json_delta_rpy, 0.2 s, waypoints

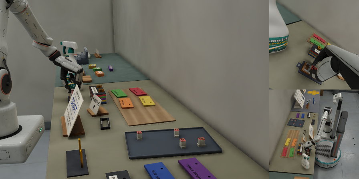R 255 542 55, -3 3 -100, 99 15 -3, 4, tips 22 49 176, 23 84 178, 10 64 89, -14 61 79, -31 60 72. Base. Camera 518 -1075 464, 4 97 -25, 100 -5 -3

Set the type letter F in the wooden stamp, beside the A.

{"arm": {"position": {"x": -1.7, "y": 1.2, "z": -2.9}, "rotation": {"roll": -1.8, "pitch": -1.8, "yaw": 0.1}, "grip": 0.00, "thumb": {"thumb_x": 1.4, "thumb_y": 12.1, "thumb_z": -3.4}, "index": {"index_x": 1.5, "index_y": -11.7, "index_z": -3.6}, "middle": {"middle_x": -0.2, "middle_y": -1.1, "middle_z": 1.1}, "ring": {"ring_x": -0.4, "ring_y": -0.3, "ring_z": 0.1}, "little": {"little_x": 0.6, "little_y": -0.1, "little_z": 0.0}}, "base": {"forward": 0.3, "left": -0.7, "turn_left": 0.0}}
